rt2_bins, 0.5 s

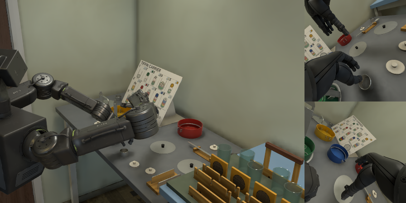R 623 -221 159, 20 4 -98, 96 20 21, 81, tips 13 -10 103, 18 89 104, 3 90 105, -11 90 102, -24 88 86. L 536 -169 61, -1 -14 -99, -92 39 -5, 18, tips 13 -24 105, 20 -54 105, 5 -55 105, -9 -34 55, -18 -33 50. Base. Camera -535 -978 820, 78 49 -38, 54 -84 2

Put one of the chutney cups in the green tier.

0 128 128 128 128 128 128 0 128 128 128 128 128 128 128 128 128 128 128 128 128 128 128 128 127 127 128 128 128 243 128 127 128 128 128 128 128 130 128 128 128 129 128 128 129 128 128 128
